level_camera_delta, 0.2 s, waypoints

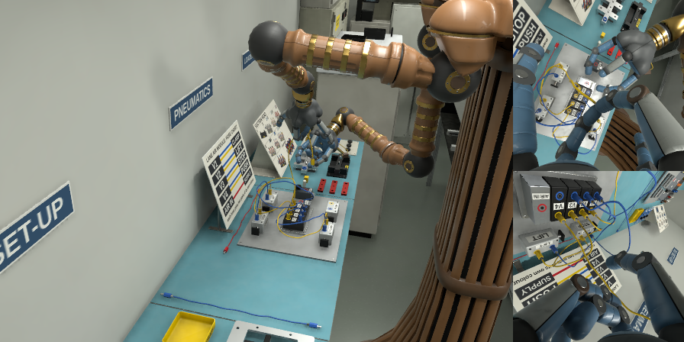R 220 829 1772, -62 51 -59, -41 -86 -31, 0, tips 0 31 136, 30 0 179, 0 -22 89, -30 0 179. L 203 681 1708, 14 86 49, 52 -49 71, 0, tips 0 8 163, 115 0 177, 0 -7 162, -116 0 177. Base. Camera 1071, 1 44 90, 100 -2 0

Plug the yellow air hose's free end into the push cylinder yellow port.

R522471493501497500500t500511473i500500500m500500513r500501500 L511503492499497499500t500480480i500500499m500528471r500500500 B500500500
